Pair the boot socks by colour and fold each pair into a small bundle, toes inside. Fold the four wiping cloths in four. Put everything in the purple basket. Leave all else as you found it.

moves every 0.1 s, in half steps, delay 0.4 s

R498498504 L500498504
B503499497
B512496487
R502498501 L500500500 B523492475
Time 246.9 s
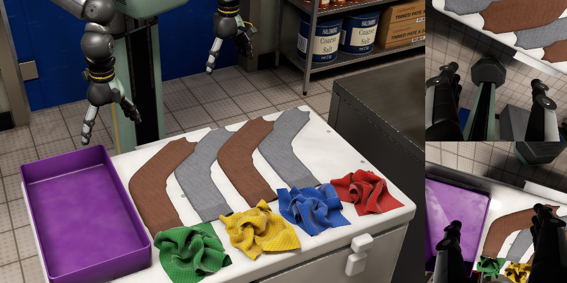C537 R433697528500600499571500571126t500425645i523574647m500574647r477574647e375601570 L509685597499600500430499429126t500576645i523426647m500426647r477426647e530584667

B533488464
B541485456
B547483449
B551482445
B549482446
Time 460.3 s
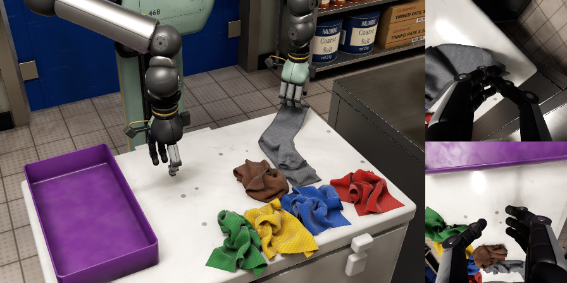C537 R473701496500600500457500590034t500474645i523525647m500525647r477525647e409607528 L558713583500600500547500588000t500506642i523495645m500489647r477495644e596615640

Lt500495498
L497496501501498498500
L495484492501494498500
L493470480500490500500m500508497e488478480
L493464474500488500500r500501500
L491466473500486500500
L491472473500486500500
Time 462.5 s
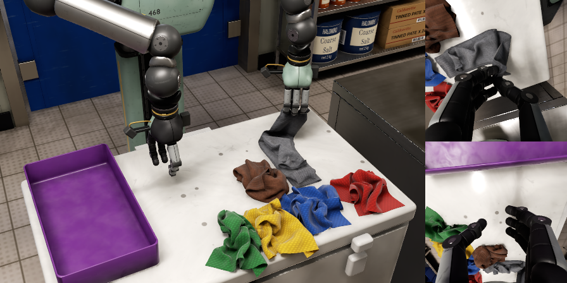C537 R473701496500600500457500590034t500474645i523525647m500525647r477525647e409606527 L554700555500600502505498600000t500505642i523496645m500489647r477496644e584605618

L496518466506486502500
L497518469506484502500i500501500
L498518471507486503500e460514454
L499520470508490501500e450510451
L499520470508492501500e452516453
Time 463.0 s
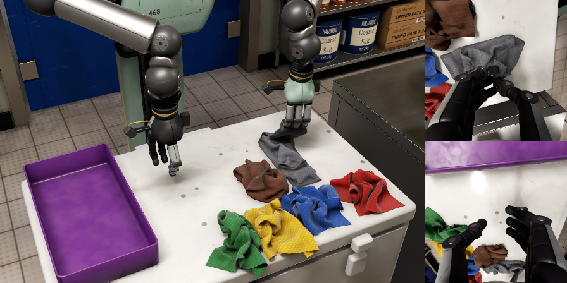C537 R473701496500600500457500590034t500474645i523525647m500525647r477525647e409606527 L553704544497600508491492599000t500505642i523496645m500489647r477496644e577608607

L500522472509492504500e450526451
L500522477509490504500
L501522481508490501500
L499522487508494501500
L499518491506496502500
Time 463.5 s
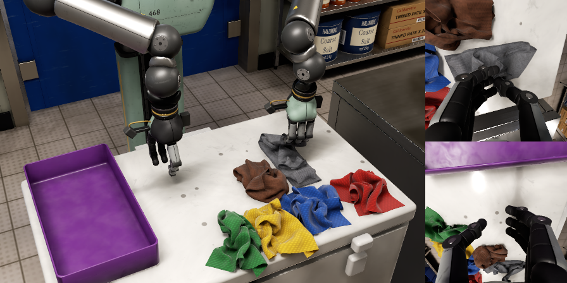C537 R473701496500600500457500590034t500474645i523525647m500525647r477525647e409606528 L553711534493598517480482596000t500505642i523497645m500489647r477496644e564613593

L500516494504498501500
L501516498504498501500
L500516500504500501500
L498514499
L499508502
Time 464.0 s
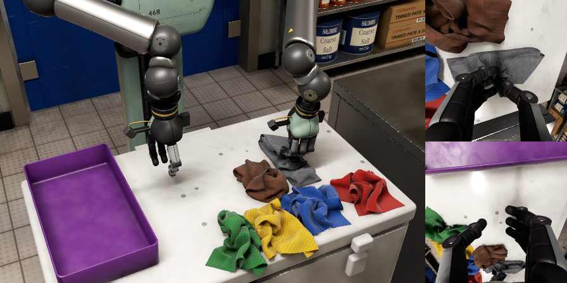C537 R473701496500600500457500590034t500474645i523525647m500525647r477525647e409606527 L553716530490597523475475594000t500505642i523497645m500489647r477496644e556619586

L499500504500500500500
hold
hold
hold
hold
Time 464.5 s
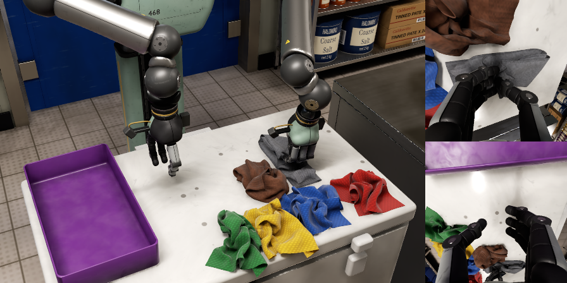C537 R473701496500600500457500590034t500474645i523525647m500525647r477525647e409606527 L553720529489596525475473593000t500505642i523497645m500489647r477496644e551623583

L502500507
hold
L502500507
hold
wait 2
Lt500496498i500499500m500507497r500499500
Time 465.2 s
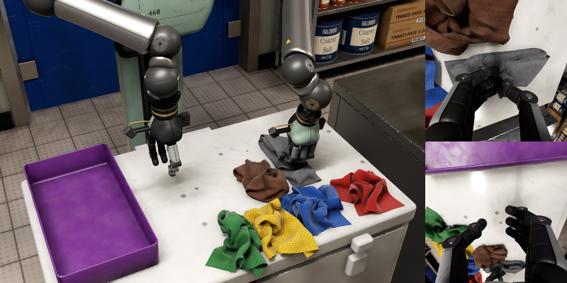C537 R473701496500600500457500590034t500474645i523525647m500525647r477525647e409606527 L553720530489596525475473593000t500505642i523497645m500489647r477496644e552623583

Lt500504500i500492501m500501498r500493501
Lt500514502i500485502m500493499r500485502
Lt500518503i500483502m500489500r500483502
Lt500516502
hold
Lt500505500
Lt500502500
hold
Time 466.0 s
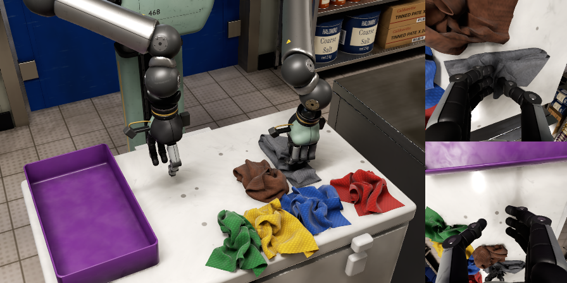C537 R473701496500600500457500590034t500474645i523525647m500525647r477525647e409606527 L553720530489596525475473593017t500517644i523483646m500482646r477482646e552623583

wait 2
L499482504497502501500
L499466502496506500500
L502460501494508500500
L501464503493508502500t500502500i500498500m500498500r500498500
L500468500493508502500t500503500i500497500m500497500r500497500
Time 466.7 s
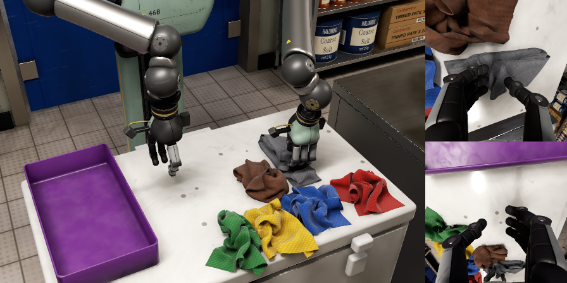C537 R473701496500600500457500590034t500474645i523525647m500525647r477525647e409606527 L553719530489596525475473593028t500524645i523478647m500478647r477478647e553622583

L503476499494512500500i500497500
L504482500494522500500
L506484500493530502500
L512484502493534502500
L516486502493534502500
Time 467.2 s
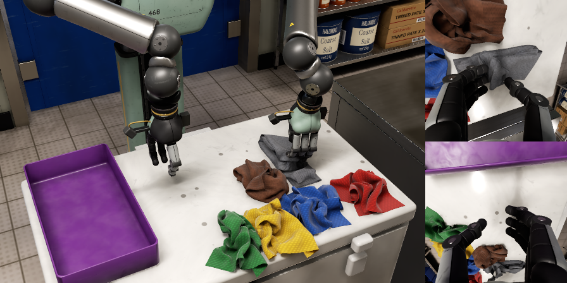C537 R473701496500600500457500590034t500474645i523525647m500525647r477525647e409606527 L553710529490598520483479596032t500525645i523476647m500476647r477476647e556615587

L521486502493534502500
L522488504493534502500
L524488505494534500500
L526488504494536500500
L528490506493534502500
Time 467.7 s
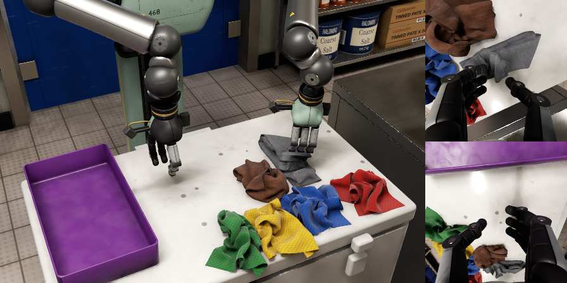C537 R473701496500600500457500590034t500474645i523525647m500525647r477525647e409606527 L556707528494599516508485598034t500527645i523475647m500475647r477475647e557611589

L526492506493534502500e518502514
L528492506493534502500e521508512
L528494506493534502500e517504511
L525494507493534502500e517502511
L522494509494536500500e519506512
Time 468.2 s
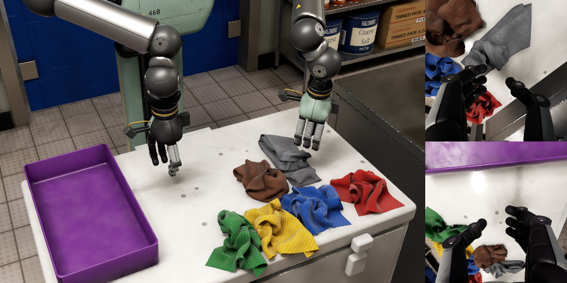C537 R473701496500600500457500590034t500474645i523525647m500525647r477525647e409607527 L564704528498599510542492590034t500527645i523475647m500475647r477475647e562607594

L521494508494534500500
L517496506493534502500
L514498508495534502500e515508510
L510498508496536500500e514510508
L508498507498536499500e507510503
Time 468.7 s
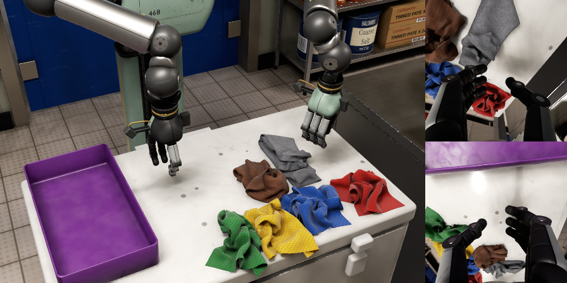C537 R473701496500600500457500590034t500474645i523525647m500525647r477525647e409606528 L570702529499600505567497574034t500527645i523475647m500475647r477475647e567607598

L508498507500536500500e503508499
L508498507500534500500e500506496
L507498505500534500500
L507498505500534500500
L506498507500536500500
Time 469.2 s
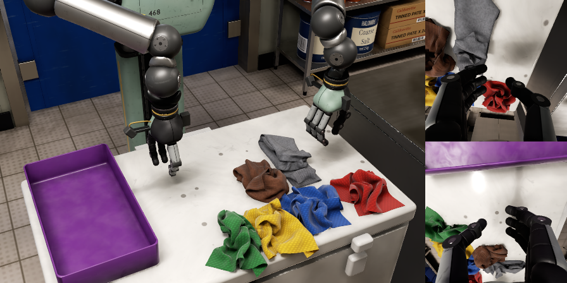C537 R473701496500600500457500590034t500474645i523525647m500525647r477525647e409607528 L574702530500600500588500548034t500527645i523475647m500475647r477475647e572607602

L504498506499536502500e503510497
L504498506499534502500
L506500507500534500500
L505498504500536500500e496506494
L501498503500534500500
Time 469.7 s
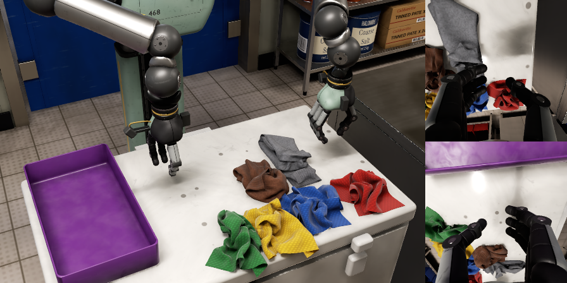C537 R473701496500600500457500590034t500474645i523525647m500525647r477525647e409607528 L576702531500600500599500517034t500527645i523475647m500475647r477475647e572606603

L500498504500532500500
L499498504500520500500
hold
hold
hold
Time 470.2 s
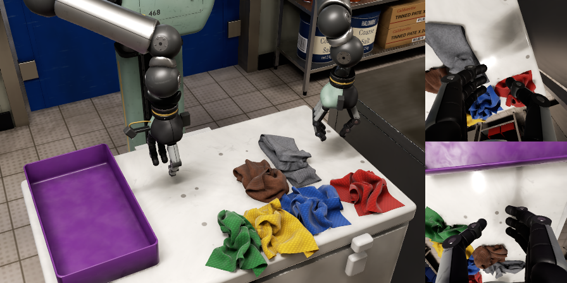C537 R473701496500600500457500590034t500474645i523525647m500525647r477525647e409607528 L577702532499600500598501481034t500527645i523475647m500475647r477475647e573607604

hold
L499498502
hold
L497498501
hold
L499498502
hold
L495498507500492500500t500501500i500499500m500499500r500499500
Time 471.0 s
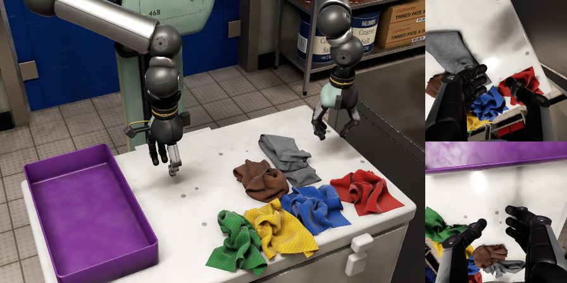C537 R473701496500600500457500590034t500474645i523525647m500525647r477525647e409607528 L577702532499600500597501475034t500527645i523475647m500475647r477475647e573606604

L486498514497478501500
L480500518496468500500
L479500520497466501500
L479500520497466501500
L477502521497464501500
L475504520497464501500
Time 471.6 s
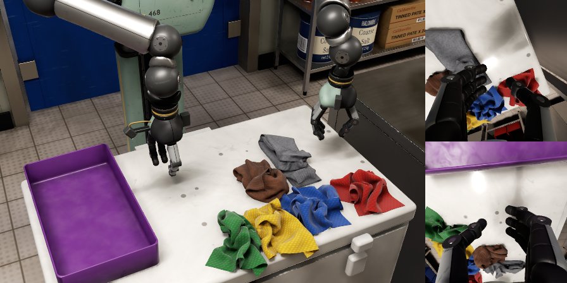C537 R473701496500600500457500590034t500474645i523525647m500525647r477525647e409607528 L576702533499600499599501486035t500527645i523474647m500474647r477475647e576607606

L478504519497466503500
L477504521497466503500
L477504521497464501500
L475504520496464500500
L473504520496464500500
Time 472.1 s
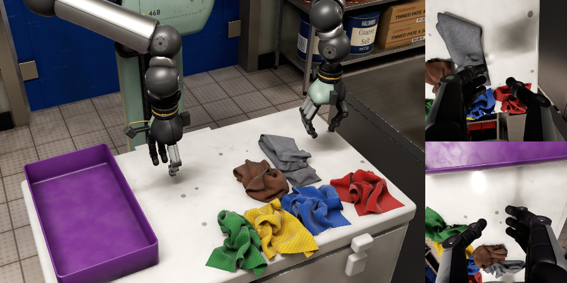C537 R473701496500600500457500590034t500474645i523525647m500525647r477525647e409607528 L570703538499600497599502516035t500527645i523474647m500474647r477474647e580609611

L475504520497466501500
L475506520497466501500
L474506522497464503500
L472506522496464505500
L472506523493466506500
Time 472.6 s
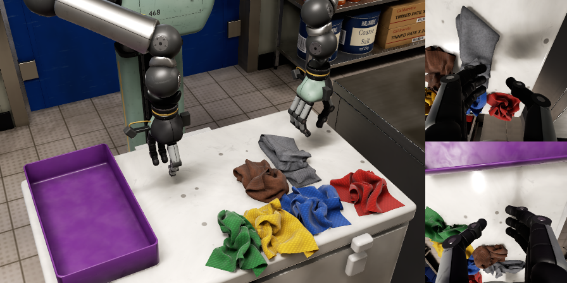C537 R473701496500600500457500590034t500474645i523525647m500525647r477525647e409607528 L564704542499600493588504547035t500527645i523474647m500474647r477474647e585612616

L468510526493466506500
L466510528493466506500
L464510527493466506500
L466512528493466508500e508512512
L467514526493466508500
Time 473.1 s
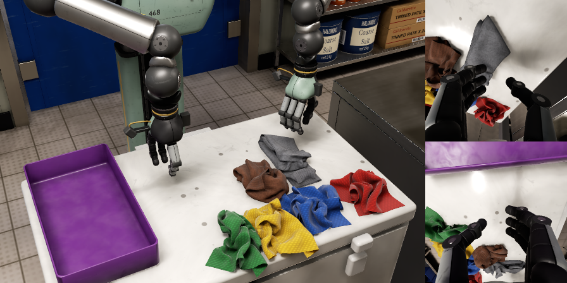C537 R473701496500600500457500590034t500474645i523525647m500525647r477525647e409607528 L557706548498599489568509573035t500527645i523474647m500474647r477474647e588615620

L470514523493466506500
L472516522495466507500
L478516517495468507500
L483514511493468506500
L489516506494474504500
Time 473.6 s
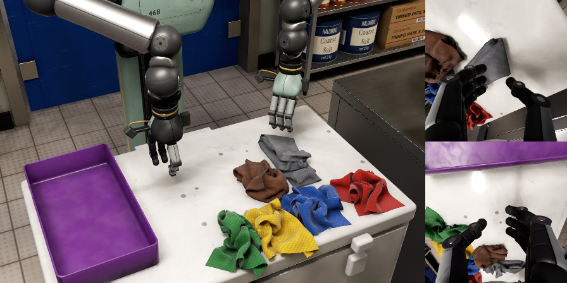C537 R473701496500600500457500590034t500474645i523525647m500525647r477525647e409606527 L548710554497598482540518590035t500527645i523474647m500474647r477474647e592619624

L492518503497486503500
L497518501
L498518499
L499518497
L498520499e495506490
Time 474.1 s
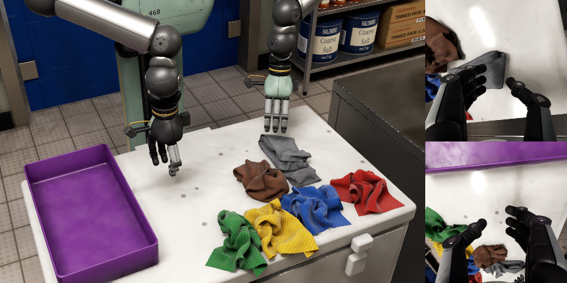C537 R473701496500600500457500590034t500474645i523525647m500525647r477525647e409607527 L543715558498597476511524596035t500527645i523474647m500474647r477474647e593623625

L498522499
L500522496
L501518498
hold
L499500502
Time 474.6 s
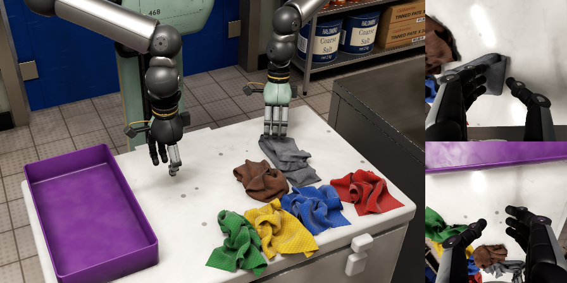C537 R473701496500600500457500590034t500474645i523525647m500525647r477525647e409607527 L543721557498597476509524597035t500527645i523474647m500474647r477474647e593626623

hold
hold
hold
L499500502
hold
L499502502
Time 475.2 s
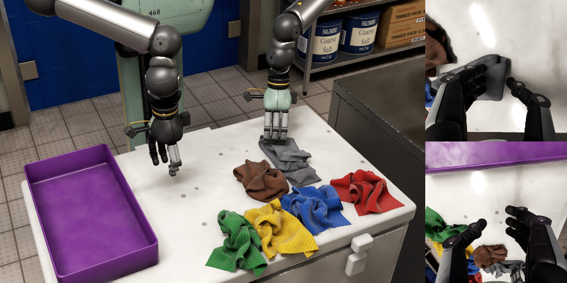C537 R473701496500600500457500590034t500474645i523525647m500525647r477525647e409607527 L543724556498597476509524597035t500527645i523474647m500474647r477474647e592628623

L499504502
hold
L499502502
L499502502
hold
L497502501t500499500i500502500m500502500r500502500
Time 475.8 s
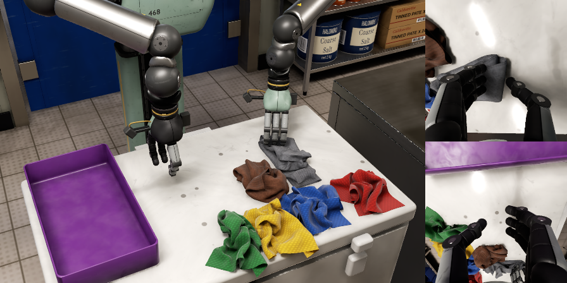C537 R473701496500600500457500590034t500474645i523525647m500525647r477525647e409607527 L543725556497597476509524597035t500527645i523474647m500474647r477474647e592628623

L498502499t500497499i500502499
L499502497t500494499i500504499m500504499r500504499
L499502497t500490497i500506498m500506498r500506498
L499500497t500488497i500507499m500507498r500507498
L499500497i500506499m500506499r500506499
L499500497t500493498i500505499m500505499r500505499
L499500497t500494499i500504500m500504500r500504500
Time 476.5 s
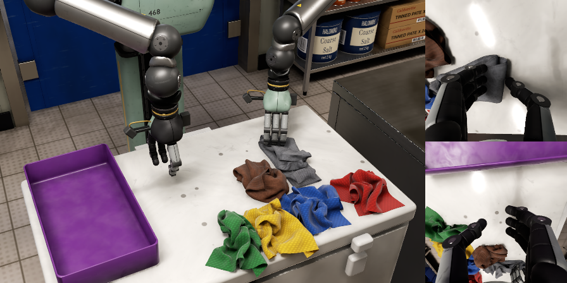C537 R473701496500600500457500590034t500474645i523525647m500525647r477525647e409607527 L543725556497597476510524597031t500525644i523476646m500476647r477476647e592629622

L499500497i500504500m500504500r500504500
L499502497t500496500i500504500m500504500r500504500
L498502499t500496499i500504499m500504499r500504499
L498502499t500496499i500504499m500504499r500504499
L499502497t500496499m500504499r500504499
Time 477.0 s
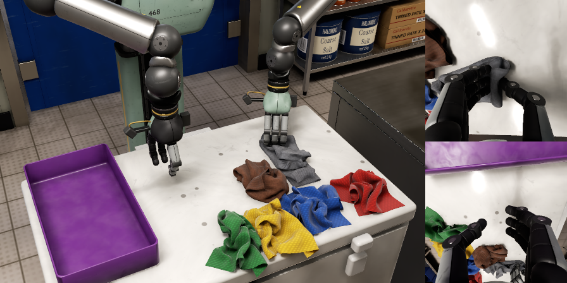C537 R473701496500600500457500590034t500474645i523525647m500525647r477525647e409607527 L543726555498597476509524597012t500513641i523484645m500483645r477484645e592629622

L499502497i500503500
L499502497i500503500m500504500r500503500
hold
L499502497t500496499i500503499m500505499r500503500
L497502497
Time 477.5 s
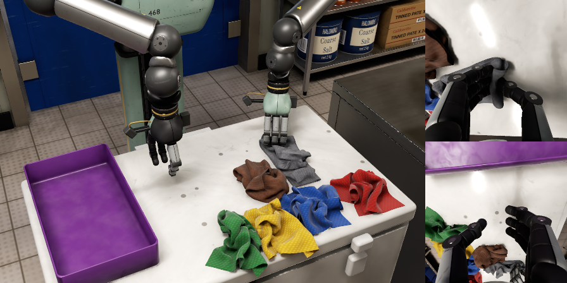C537 R473701496500600500457500590034t500474645i523525647m500525647r477525647e409607527 L543726554498597476509525596005t500509641i523488645m500486645r477487645e592629621

Lt500495499
L498502499i500503500m500505499r500502500
hold
Lr500502500
Lt500494498i500503499m500506498
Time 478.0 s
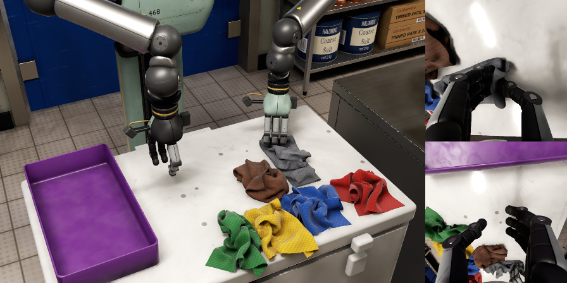C537 R473701496500600500457500590034t500474645i523525647m500525647r477525647e409607527 L543726553498597476510525596004t500509641i523490645m500487645r477490645e591629620

Lr500503499
Li500503499
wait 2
L499494502503498499500
L500490500504498500500i500503499
L501486498504496500500
L499480497504496500500i500503499m500507498
L499478497504494500500t500494498
L501478496507494498500
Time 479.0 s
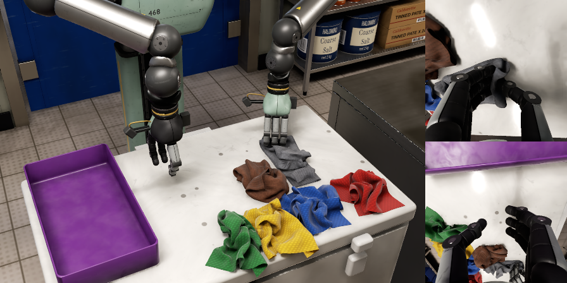C537 R473701496500600500457500590034t500474645i523525647m500525647r477525647e409607527 L543725553498597476509524597004t500509642i523491645m500487646r477491645e591629619

L503476493509492499500
L504474489511490500500t500493497i500503499r500503499
L503472486511490500500
L503472486511490500500e475472471
L505476487511490500500e474466473
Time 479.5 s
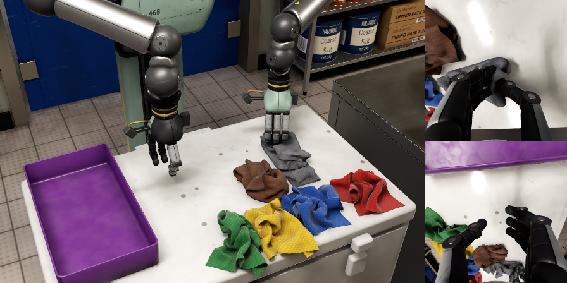C537 R473701496500600500457500590034t500474645i523525647m500525647r477525647e409606527 L543720551499598482504518598004t500509642i523492645m500487646r477492645e588625616

L506480485513490501500e472470472
L506480483515488501500e467470468
L507480481514486503500e468472471
L509482478512484502500e467482468
L509484476514484503500e462486464
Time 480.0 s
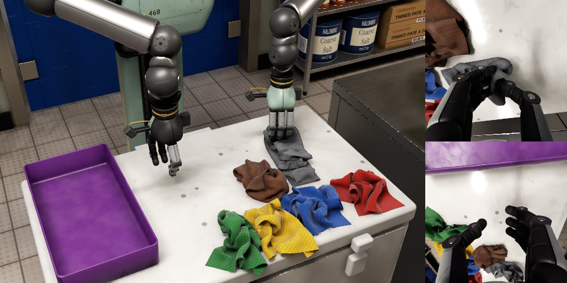C537 R473701496500600500457500590034t500474645i523525647m500525647r477525647e409606527 L544714548500600491496509600004t500508642i523492645m500487647r477492645e584619611

L510486474514486503500e457482462
L510488474514486503500e457490462
L510492474514484503500e458504460
L511498476512484502500e458512460
L511500476512484502500e453510460
